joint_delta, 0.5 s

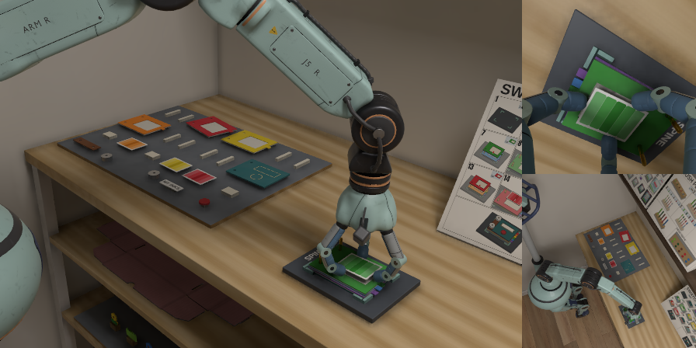R joints 46 53 73 7 49 -141, 407 -452 29, 0 -1 -100, -1 100 -1, 52, tips 0 -34 137, 30 17 137, -29 17 137. Torso joints 272. Base. Camera -264 -878 580, 64 62 -44, 70 -71 2

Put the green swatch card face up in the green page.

R500500500500500500504t500496503i503501504m497502504
